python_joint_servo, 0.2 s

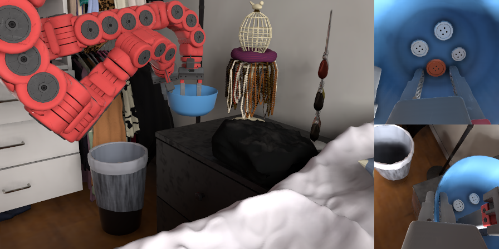R joints 0 14 -31 24 -33 -36 -54, 651 143 717, 44 49 -75, 85 -49 18, 7. L joints -26 34 14 -1 1 -34 56, 697 75 681, -8 -12 -99, 84 -55 0, 39. Torso joints 379. Camera -11 -865 1005, 57 77 -31, 81 -59 2
right.servo_j([-0.004, 0.250, -0.541, 0.426, -0.578, -0.625, -0.936])
right.gripper.move(0.007)
left.servo_j([-0.445, 0.596, 0.238, -0.011, 0.018, -0.599, 0.979])
left.gripper.move(0.039)
torso.move(0.379)

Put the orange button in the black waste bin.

right.servo_j([-0.007, 0.251, -0.541, 0.426, -0.580, -0.624, -0.936])
right.gripper.move(0.000)
left.servo_j([-0.429, 0.594, 0.228, -0.008, 0.026, -0.602, 0.983])
left.gripper.move(0.017)
